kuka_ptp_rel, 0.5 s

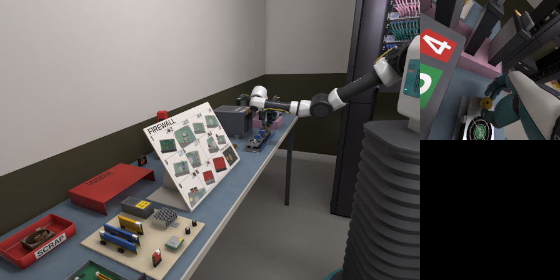R joints 46 23 49 -20 -107 104, 482 -538 55, 1 0 -100, -58 -81 0, 25, tips 15 27 124, 23 68 125, 7 66 125, -10 42 56, -22 41 51. Torso joints 395. Base. Camera 563 854 479, 17 -92 -34, -99 -16 -6

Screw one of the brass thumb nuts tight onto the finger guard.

PTP_REL {A1 -21.35, A2 8.98, A3 31.77, A4 16.89, A5 16.27, A6 -38.67}
GRIP(35.1)
SET_thumb({thumb_x 0.0, thumb_y -3.6, thumb_z 0.1})
SET_middle({middle_x 0.1, middle_y 2.3, middle_z 0.0})
SET_ring({ring_x 0.1, ring_y -0.8, ring_z 6.4})
SET_little({little_x 0.4, little_y -1.5, little_z 6.0})
